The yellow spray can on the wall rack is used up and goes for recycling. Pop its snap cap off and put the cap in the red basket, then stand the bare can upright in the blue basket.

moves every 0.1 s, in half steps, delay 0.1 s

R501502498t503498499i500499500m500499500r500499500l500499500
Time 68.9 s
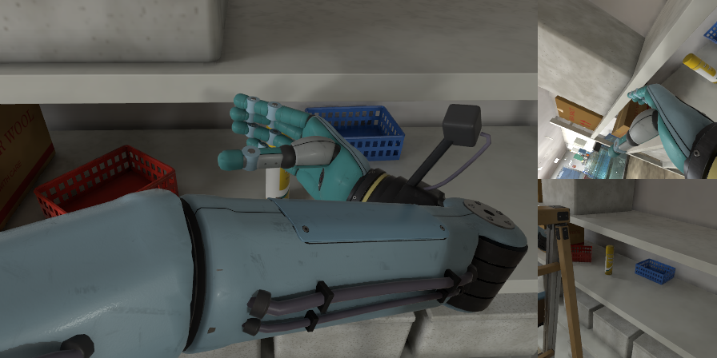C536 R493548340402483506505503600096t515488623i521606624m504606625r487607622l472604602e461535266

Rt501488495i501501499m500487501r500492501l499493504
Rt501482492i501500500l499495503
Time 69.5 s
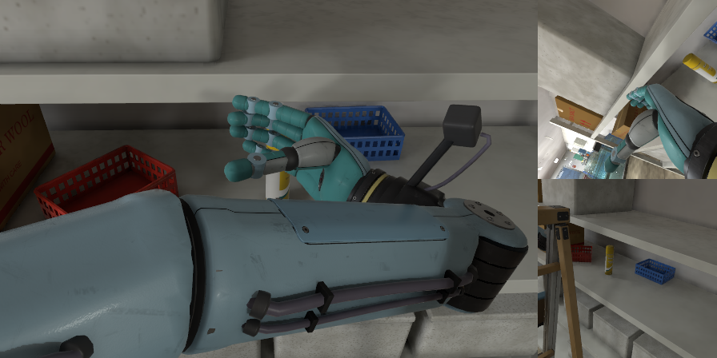C536 R493548340402483506505503600096t517469614i521600625m504592625r488596623l472596607e461535266

Ri500496501r500496499
Ri500497500
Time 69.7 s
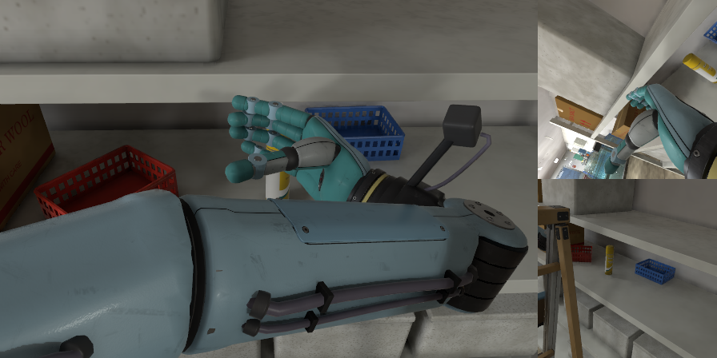C536 R493548340402483506505503600096t517469614i521599626m504591625r488593622l472593608e461535266

hold
Ri500498500
Ri500497500
Ri500496500
hold
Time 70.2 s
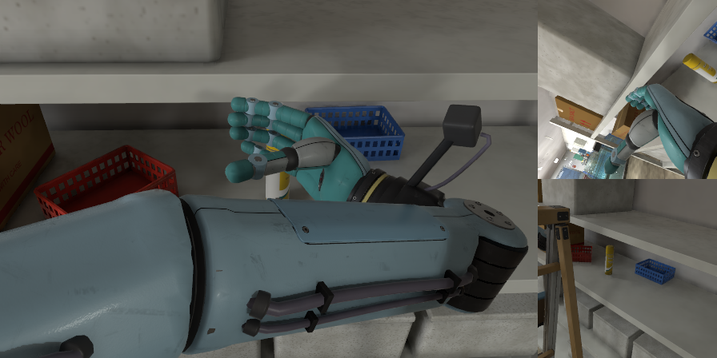C536 R493548340402483506505503600096t517469614i521593626m504591625r488591622l472593608e461535266

Ri500497500
hold
Ri500499500
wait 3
R508532533487504494500e531476491
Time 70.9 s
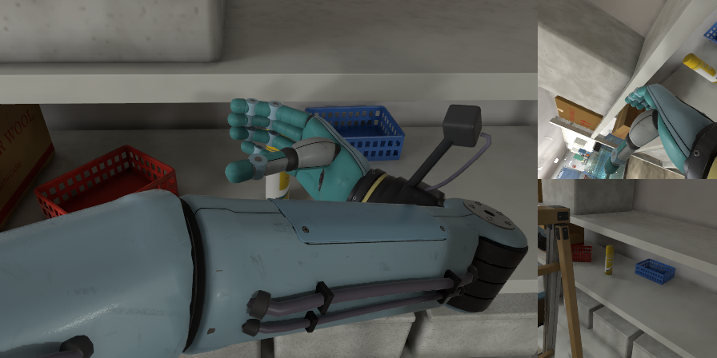C536 R493548340402483506505503600096t517469614i521591626m504591625r488591622l472593608e461535266

R513564567473510487500e559458489
R518586594463514479500e564456507
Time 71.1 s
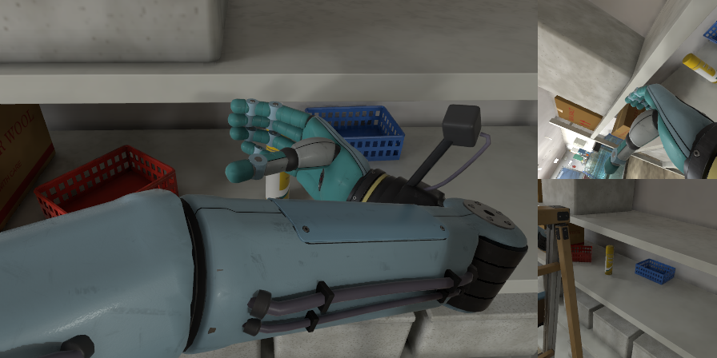C536 R493549341402484506506504600096t517469614i521591626m504591625r488591622l472593608e462535265

R517596605459516475500e545472531
R515598608457516474500e525490553
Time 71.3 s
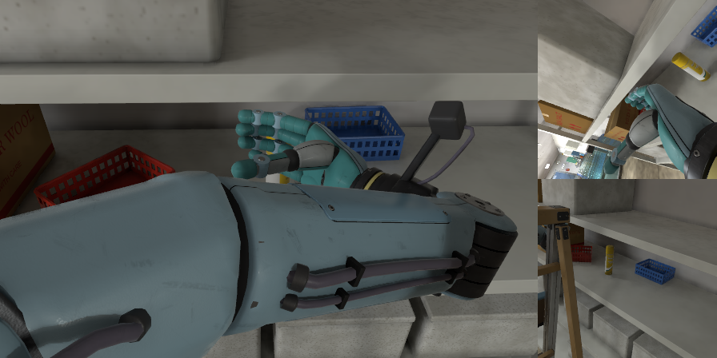C536 R494556348401489511509513599096t517469614i521591626m504591625r488591622l472593608e468530265

R516598611457518474500e510502565
R517594609459524475500e489518566
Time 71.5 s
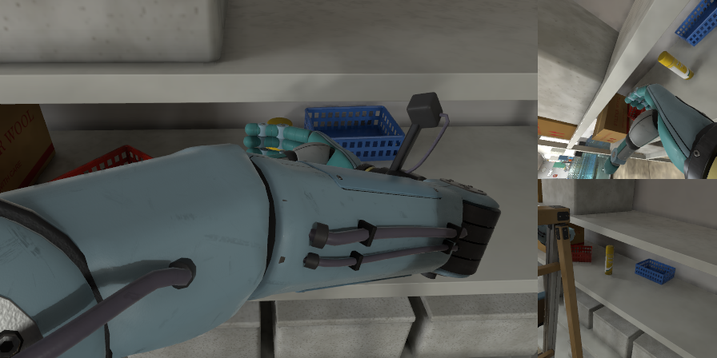C536 R495564357401497515514524596096t517469614i521591626m504591625r488591622l472593608e471529269

R514586606465530476500e467532562
R509566589478538478500e437552540
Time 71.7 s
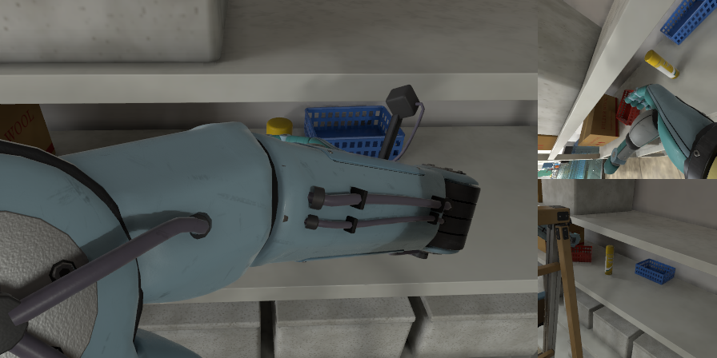C536 R497572366402505520521534592096t517469614i521591626m504591625r488591622l472593608e472529274

R504544573490544479500
R501524556503548481500
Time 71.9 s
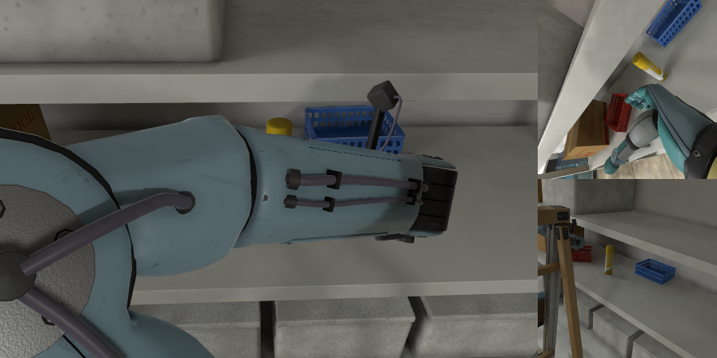C536 R498578374405513528531539587096t517469614i521591626m504591625r488591622l472593608e468532279

R497512546509548482500
R495506538513548482500
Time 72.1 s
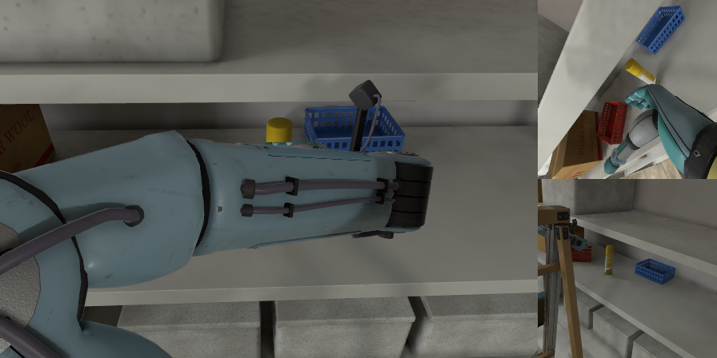C536 R498581380410519539543538582096t517469614i521591626m504591625r488591622l472593608e461538279

R494504535515550483500
R492502534515550483500e399614470
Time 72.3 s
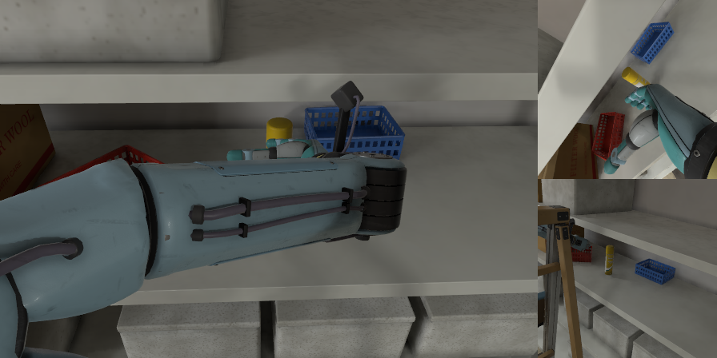C536 R498581384417522551555533577096t517469614i521591626m504591625r488591622l472593608e453544277

R492502534516550486500e405622475
R494502535516548486500
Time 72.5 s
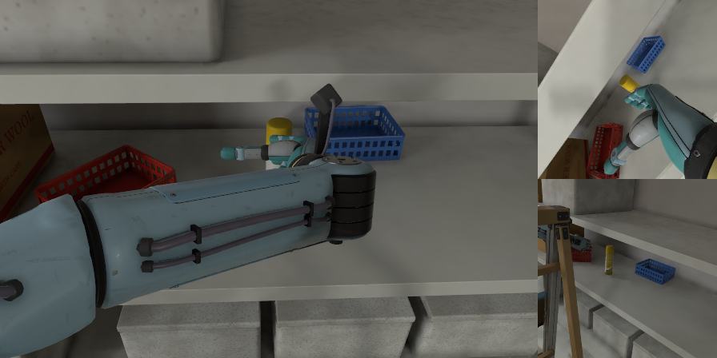C536 R498582387425523562567527570096t517469614i521591626m504591625r488591622l472593608e445552274

R494504535516548486500
R496508536519548485500
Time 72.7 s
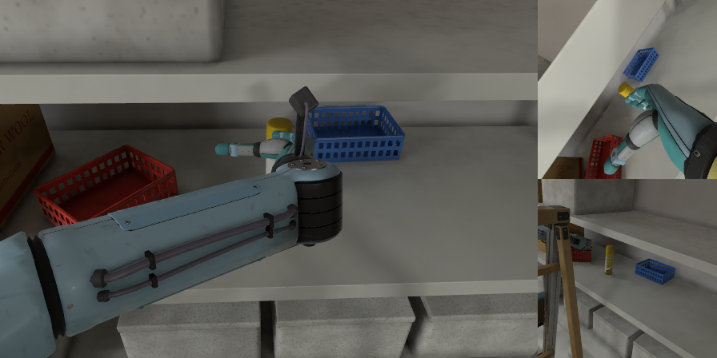C536 R497582390435524572576521561096t517469614i521591626m504591625r488591622l472593608e438562273

R498514535520546483500e435642501
R505524531523546485500e441654511
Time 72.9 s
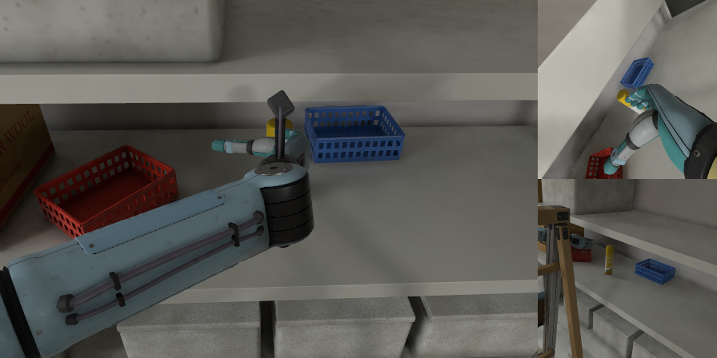C536 R498582394446523581584515552096t517469614i521591626m504591625r488591622l472593608e432571271

R512534530526544484500e452658521
R520542528528542485500
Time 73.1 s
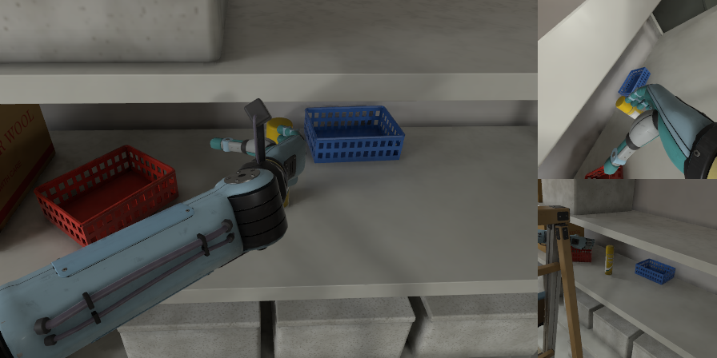C536 R498583397458520588591509541096t517469614i521591626m504591625r488591622l472593608e427583272

R524548528529542483500
R527550527529540483500
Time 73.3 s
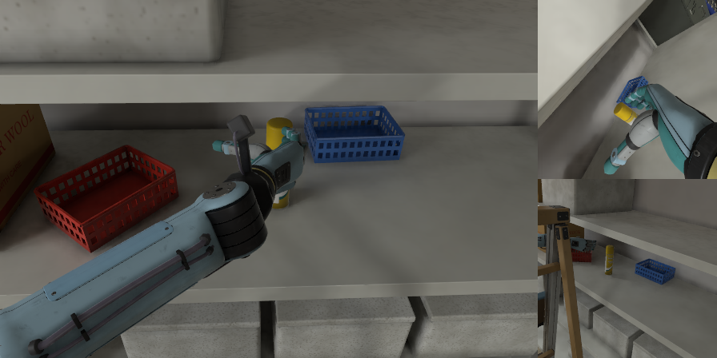C536 R499586399469515594595502531096t517469614i521591626m504591625r488591622l472593608e424595274

R527552527529540483500
R529554528530540484500
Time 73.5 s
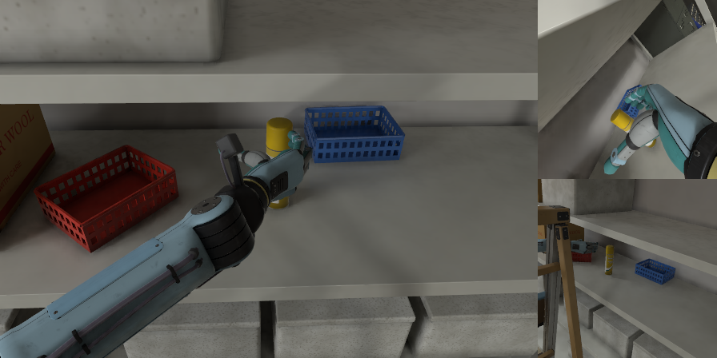C536 R502589402481509598598495520096t517469614i521591626m504591625r488591622l472593608e422608276

R529556528530540484500
R529556528530540484500
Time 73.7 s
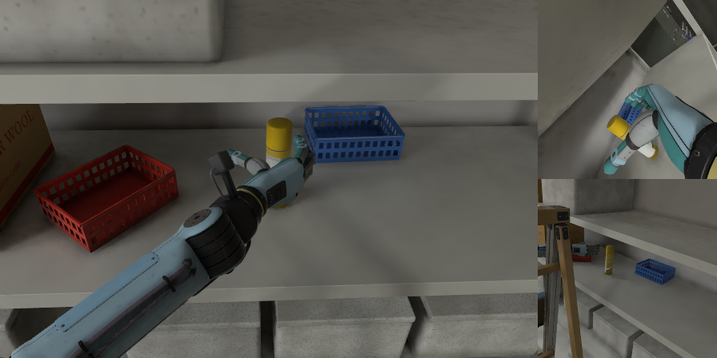C536 R505593404492501600599489508096t517469614i521591626m504591625r488591622l472593608e422619279

R528554529529540483500e515568541
R528554529529540483500e518542549
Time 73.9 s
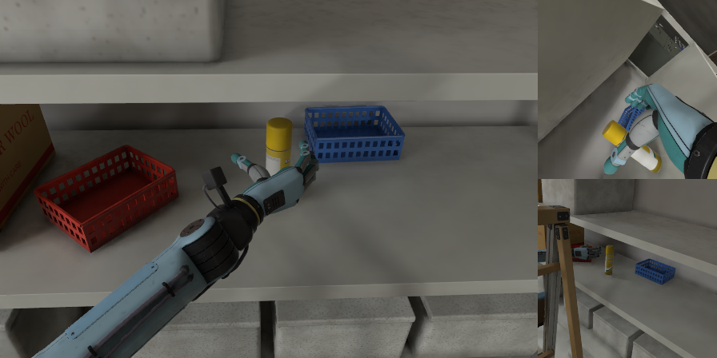C536 R507597407503493600599485496096t517469614i521591626m504591625r488591622l472593608e423628282

R526550529529536483500e516516553
R517538520521526488500e513506542
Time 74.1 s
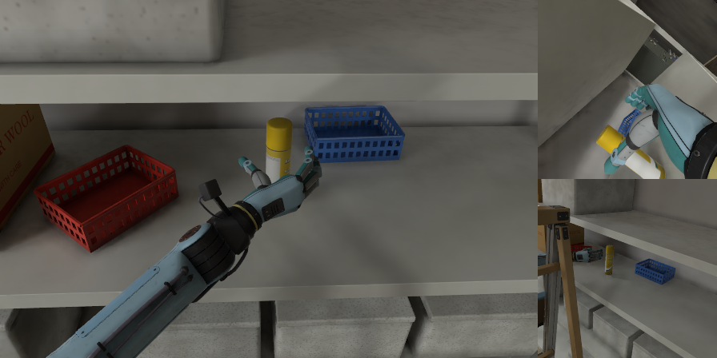C536 R510601409514485598597481484096t517469614i521591626m504591625r488591622l472593608e424632286

hold
hold
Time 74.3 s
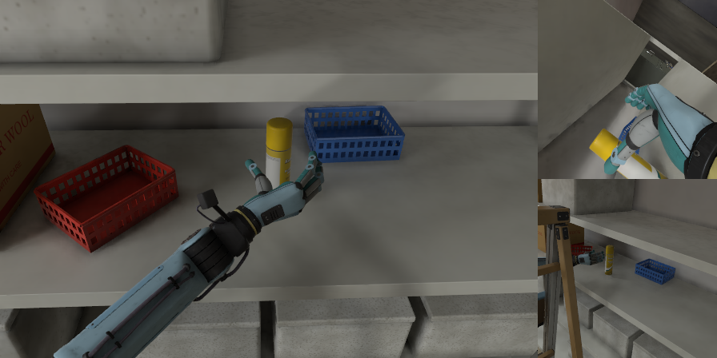C536 R512604411521478595594478474096t517469614i521591626m504591625r488591622l472593608e425633290

hold
hold
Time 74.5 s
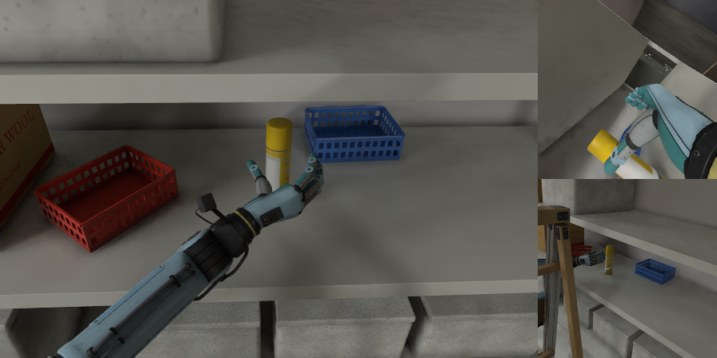C536 R512605411523475594593478471096t517469614i521591626m504591625r488591622l472593608e426633291

hold
R503508535500498500500
R503514571500494500500
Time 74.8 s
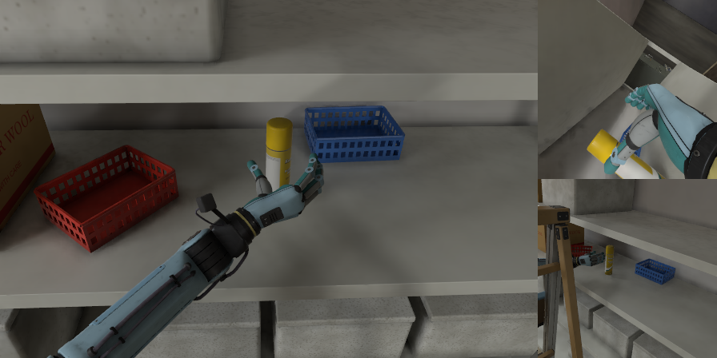C536 R512605411524475594593478471096t517469614i521591626m504591625r488591622l472593608e426633291

R504518600500492500500
R501518610500492500500
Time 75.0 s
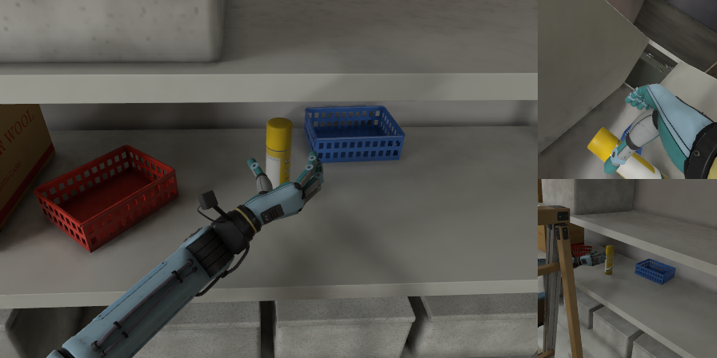C536 R513606416523475594593478472096t517469614i521591626m504591625r488591622l472593608e427633295

R501516610e539500587
R501512606500496500500
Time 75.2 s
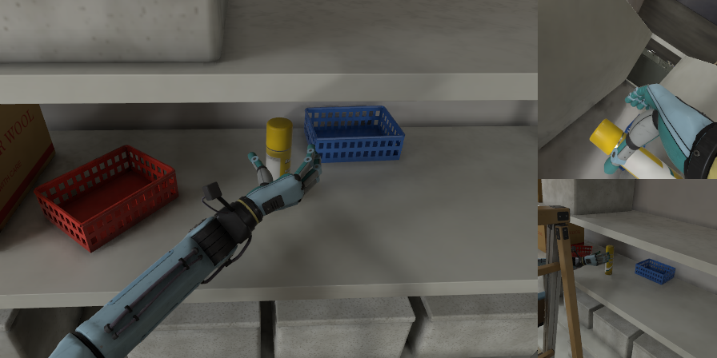C536 R512607425521475595594478474096t517469614i521591626m504591625r488591622l472593608e430633301

R502506595
R502502581
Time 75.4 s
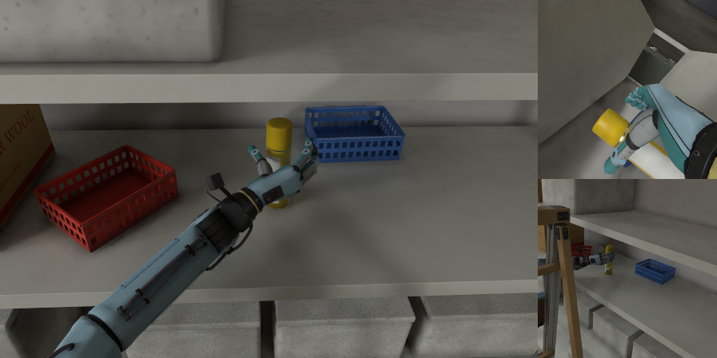C536 R512608433520475595594478475096t517469614i521591626m504591625r488591622l472593608e433633308

R501502565
R501502552
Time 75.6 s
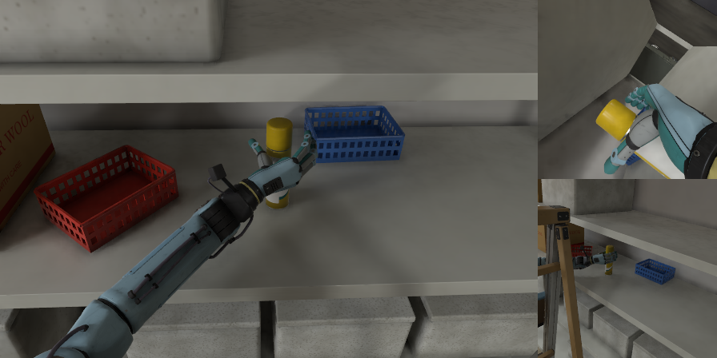C536 R512608441519475595594478475096t517469614i521591626m504591625r488591622l472593608e436631314

R502502532
hold
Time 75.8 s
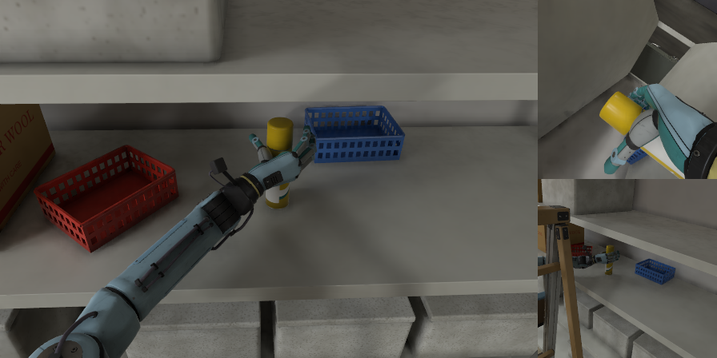C536 R512609445519475595594478475096t517469614i521591626m504591625r488591622l472593608e438630318

hold
Rt501500500
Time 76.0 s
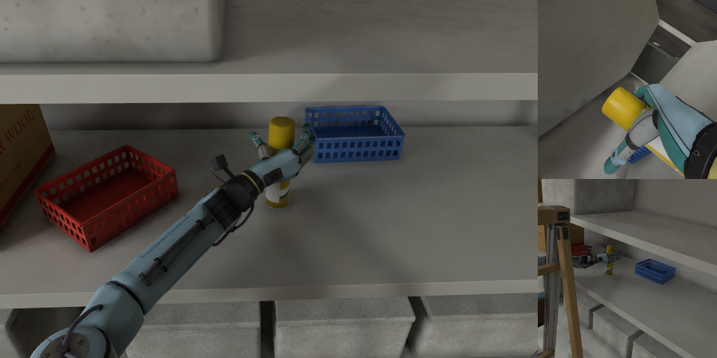C536 R512609447519475595594478475096t517469614i521591626m504591625r488591622l472593608e439629319

hold
Rt502500499
Rt503500500i500494500m500493500r500493500l499500500
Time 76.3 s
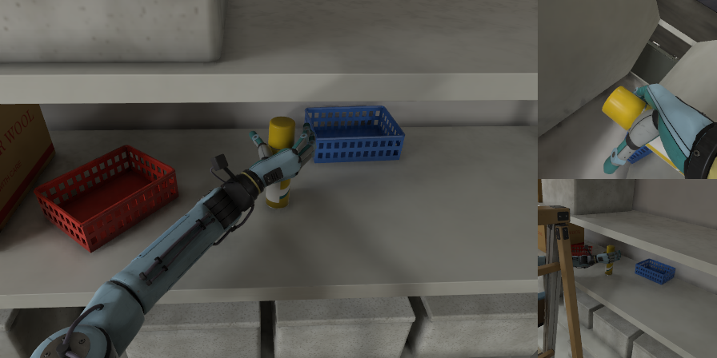C536 R512609448519475595594478475096t518469614i521591626m504591625r488591622l472593608e439629319

Rt503500500i500487500m500491500r499488500l496495502
Rt503501501i502494502m498494503r496491501l498488503
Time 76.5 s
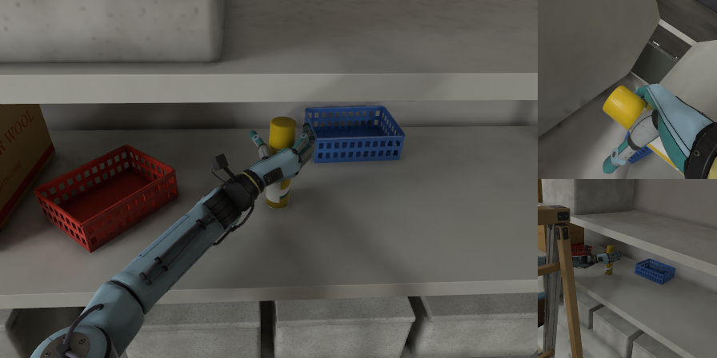C536 R512609448519475595594478475096t520469614i521589626m504589625r488590622l472593608e439629319

Rt504502501i502487499m500488498r498488499l498488503
Rt504502502i502487499m501488498r500488498l499488502
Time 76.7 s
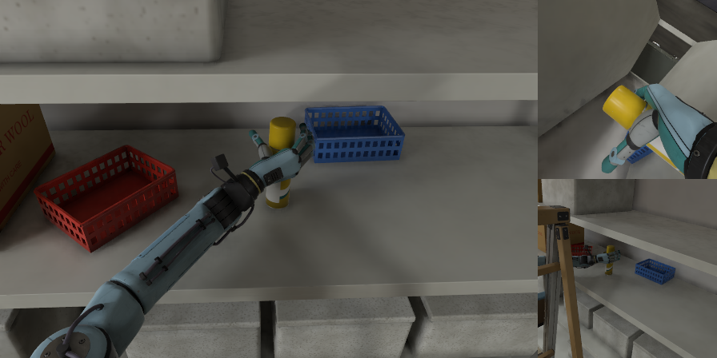C536 R512609448519475595594478475096t522469614i522581626m504584626r486581622l470587610e439629319

Rt504503502i501487498m501488497r501488498l499488501
Ri500488497m501488496r501489497l501488501
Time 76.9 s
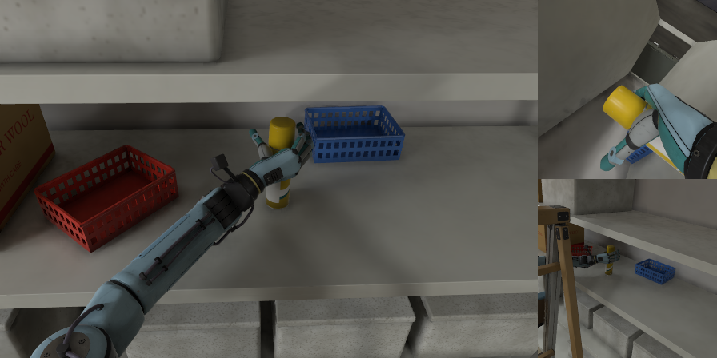C536 R512609448519475595594478475087t524472616i523573626m504575624r485574621l469579612e439629319

Rt493494496i499488497m500489496r501489496l502489500
Rt489493495i498488496m500489495r502489496l504490499
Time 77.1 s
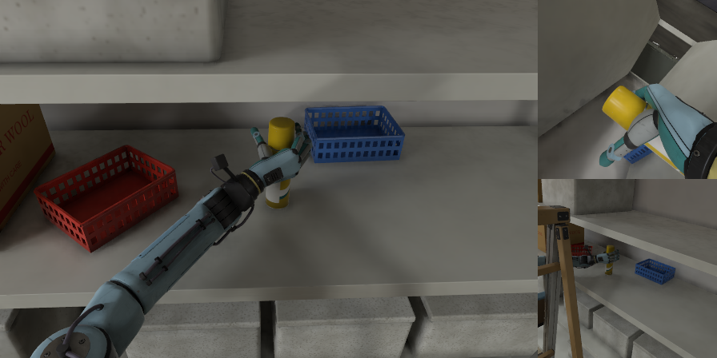C536 R512609448519475595594478475078t526474617i524566624m504568623r486567619l469570612e439629319

Rt487495496i498489495m500489494r502490495l504490499
Rt494497497i498489495m501490494r501490495l504490498
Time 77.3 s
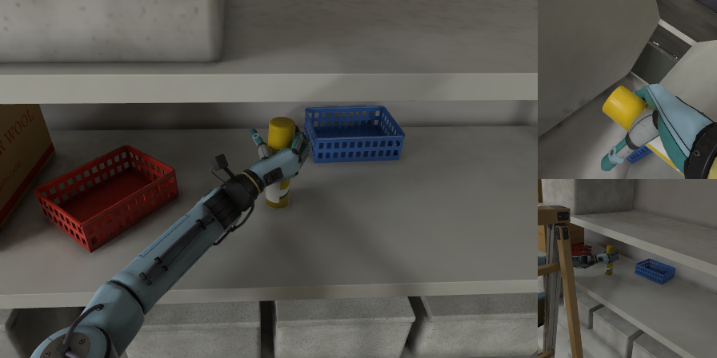C536 R512609448519475595594478475075t520469614i523558622m504561620r487559616l471563612e439629319

Rt500499499i499489495m501490494r501490494l504490497
Rt503500500i499489494m500491493r501491494l504490497
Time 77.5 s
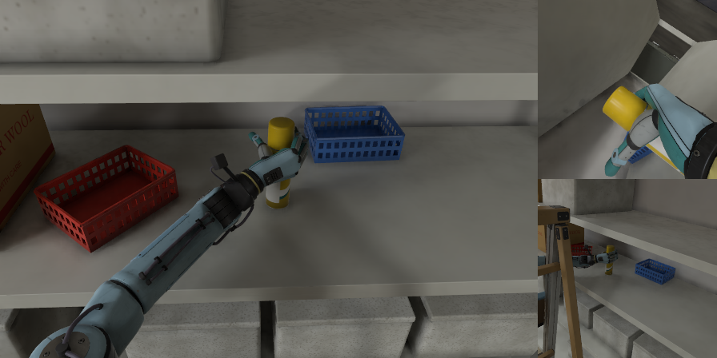C536 R512608448519475595594478475072t515467612i522554620m505554615r488553613l474557611e439629319

Rt504502502i499490494m500491493r501491493l504491496
Rt504503502i498490494m500492492r501492493l504491496
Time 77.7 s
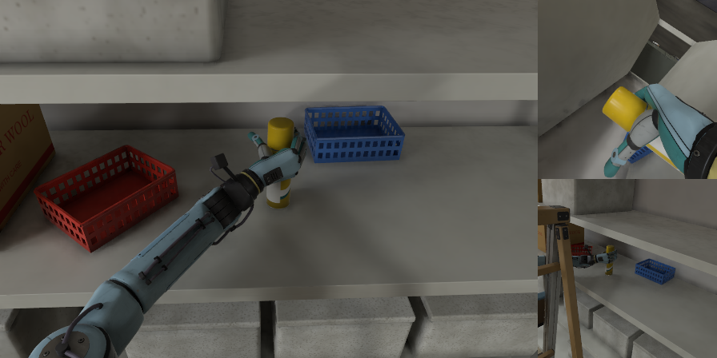C536 R512609448519476595595479475068t517466612i522552619m505548611r489546609l476551609e439629319

Rt504503502m501492492r501492493l498504500
Rt504503502i499490494m500492492r500492492l501497498
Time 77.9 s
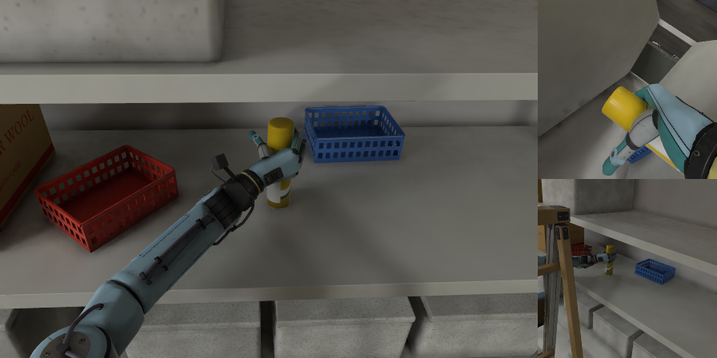C536 R513609448519475595594478475064t520468613i521550617m505544609r489541605l478545607e439629319

Rt504502502i500490494r501493492l504491495
Rm500493492r502493492l504491495
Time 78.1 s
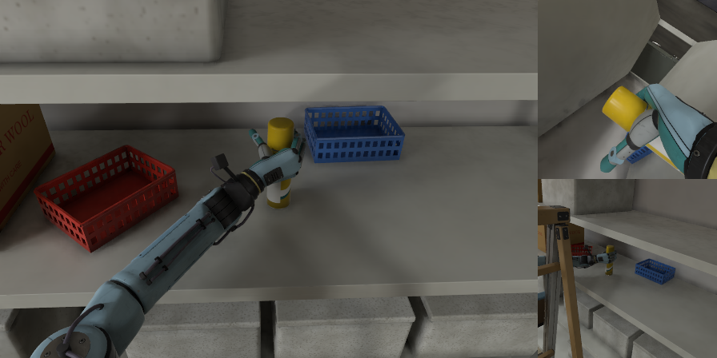C536 R513609448519475595594478475061t524469614i520548616m505543608r490539604l477547607e439629319

Rt499498498r502493492l504492494
Rt492495496i500494496r502494492l504492494
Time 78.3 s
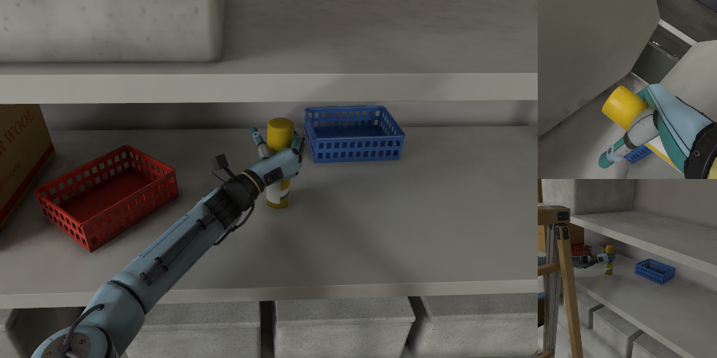C536 R513609448519475595594478475054t527473617i520545614m505541606r490537602l479540604e439630319

Rt491496497r502493492
Rt493502501
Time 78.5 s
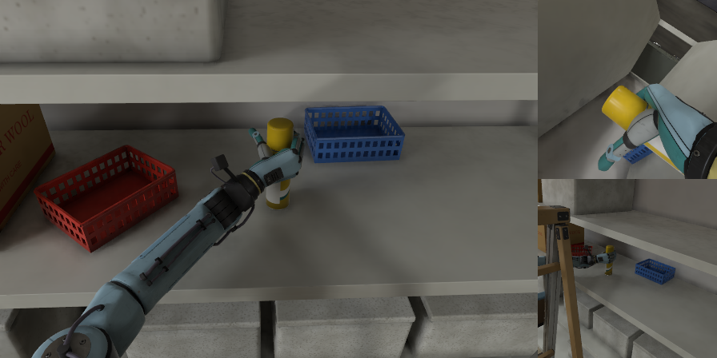C536 R512609448519475595594478475060t526468613i520545614m505541606r490537601l480538602e439630319

hold
hold
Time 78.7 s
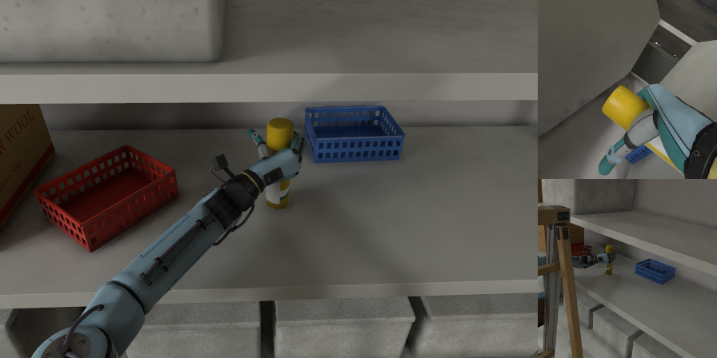C536 R512608448519475595594478475061t526466612i520545613m505541606r491536602l479537601e439630319

Rt477505502i500491493
Rt478504502
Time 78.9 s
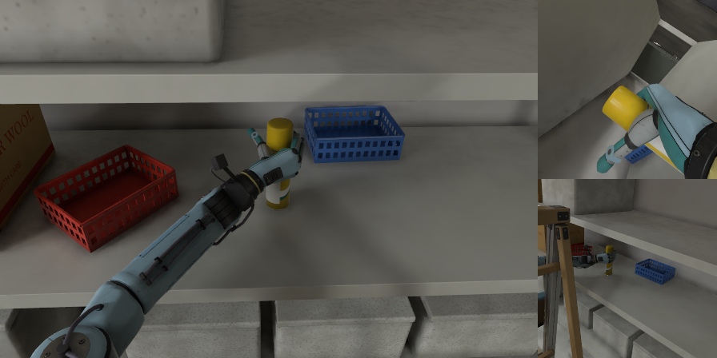C536 R512608448519475595594478475059t529468613i520545613m505541606r491536602l479537602e439629319

Rt479504501
Rt481503499i500493496
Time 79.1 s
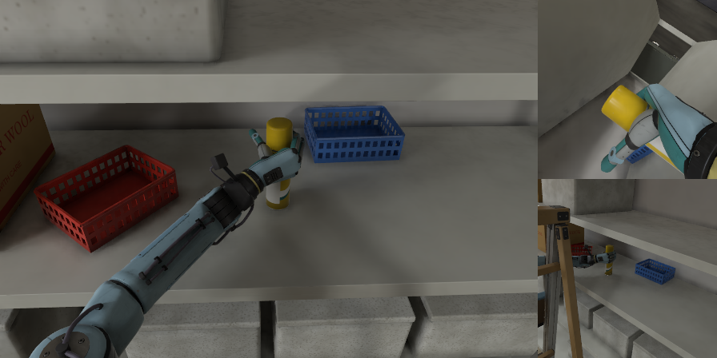C536 R512608448519475595594478475057t519470615i520543611m505541606r491536602l478538602e439629319

Rt481504499
Rt483504499l506494495
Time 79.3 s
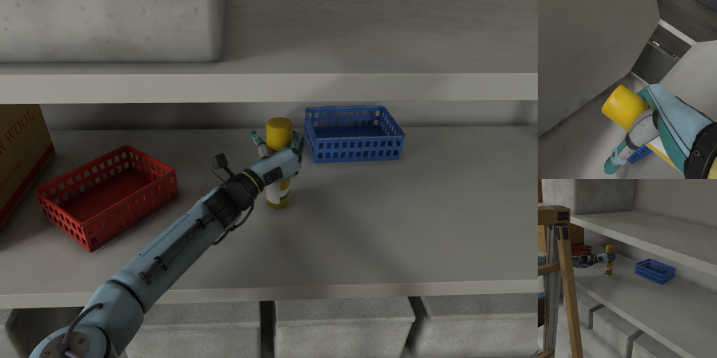C536 R512608448519476595594478475058t516469614i520543611m505541606r491537602l478538602e439629319

hold
hold
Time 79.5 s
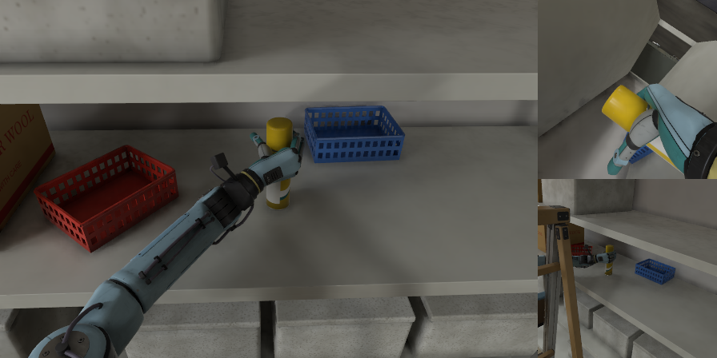C536 R512608448519476595594478475058t510469613i520543612m505541606r491537602l478538602e439629319

hold
Rt502501502i499510506m500509508r498508507l500510505
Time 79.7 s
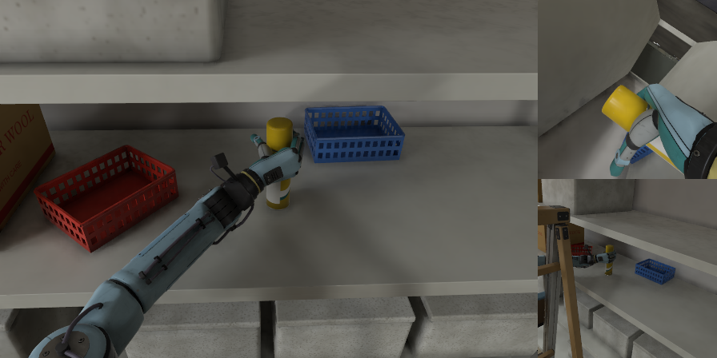C536 R512608448519476595594478475058t507469613i520543612m505541606r491536602l478538602e439629319

Rt502502502
Rt502500500i499510505m500509507r499508507l500510505
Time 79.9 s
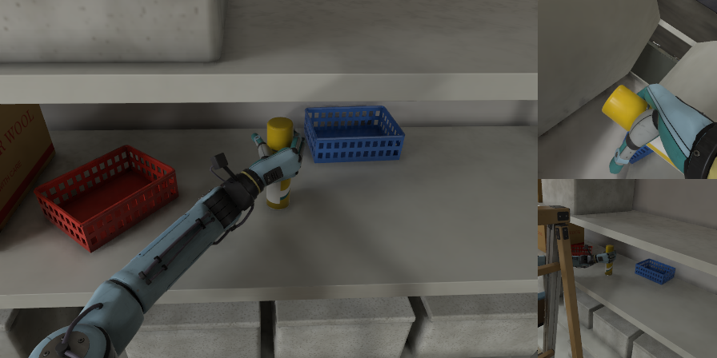C536 R512608448519476595594478475058t510474616i520549616m505545610r490540605l477543605e439629319

Rt508497498i498511504m500510506r499509506l500511503
Rt511499499i498511504m500510506r500510506l500511503
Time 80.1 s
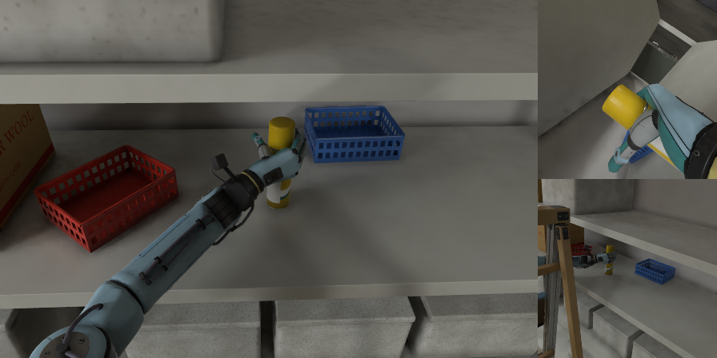C536 R512609448519476595594478475066t511471615i519555618m505550614r489545610l477549608e439629319

Rt507499500i499511504m500510506r499510506l500511502
Rt497499500i500512503m501511505r499510505l501511502
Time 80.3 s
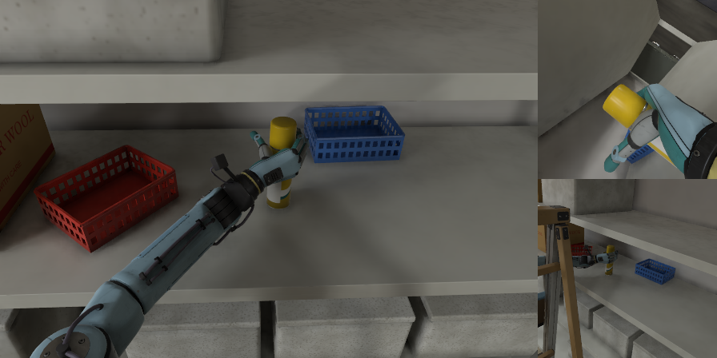C536 R512609448519475595594478475075t519471614i518563621m505557619r489552614l476557610e439629319

Rt492500500i500512502m501511504r499511504l501511501
Rt491502501i500512502m501512504r499511504l501511500
